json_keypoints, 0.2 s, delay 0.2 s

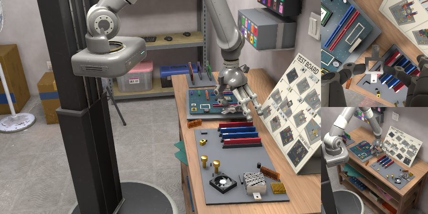R 532 106 80, 6 -3 -100, 84 -54 7, 41, tips 0 -33 158, 30 113 165, 0 31 160, -30 113 166. Base. Camera 713 -1104 717, -33 83 -46, 94 34 -7
{"arm": {"points": [525.4, 109.8, 199.9, 506.4, 122.3, 78.1, 557.7, 89.0, 82.1], "thumb": [0.0, -33.3, 157.9], "index": [30.3, 113.0, 165.4], "middle": [0.0, 31.2, 160.3], "ring": [-30.3, 113.1, 166.1]}, "base": [0.0, 0.0, 0.000]}

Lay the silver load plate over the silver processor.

{"arm": {"points": [500.1, 204.5, 206.1, 491.7, 214.6, 84.6, 519.7, 177.6, 88.5], "thumb": [0.0, -30.9, 157.2], "index": [30.3, 112.7, 165.6], "middle": [0.0, 27.7, 159.2], "ring": [-30.3, 113.0, 165.8]}, "base": [0.1, 0.0, 0.000]}
